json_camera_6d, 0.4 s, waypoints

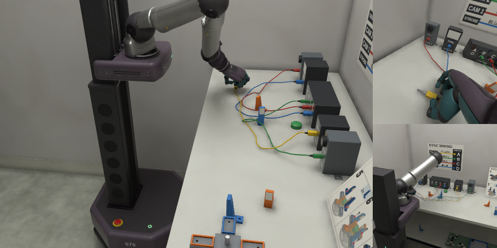R 228 -179 1660, 8 59 80, 99 6 -14, 16, tips 17 25 107, 17 69 108, 6 44 74, -10 40 66, -21 39 59. Base. Camera 718, -3 -86 -51
{"arm": {"position": [0.228, -0.179, 1.660], "rotation": [0.129, -0.802, 0.583, 0.988, 0.057, -0.141], "gripper": 0.016, "thumb": [0.017, 0.025, 0.107], "index": [0.017, 0.069, 0.108], "middle": [0.006, 0.044, 0.074], "ring": [-0.010, 0.040, 0.066], "little": [-0.021, 0.039, 0.059]}, "base": [0.000, 0.000, 0.000]}

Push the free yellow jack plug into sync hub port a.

{"arm": {"position": [0.229, -0.163, 1.673], "rotation": [0.129, -0.806, 0.577, 0.988, 0.056, -0.142], "gripper": 0.009, "thumb": [0.018, 0.030, 0.107], "index": [0.018, 0.063, 0.108], "middle": [0.006, 0.044, 0.074], "ring": [-0.010, 0.040, 0.065], "little": [-0.021, 0.039, 0.059]}, "base": [0.000, 0.000, 0.000]}
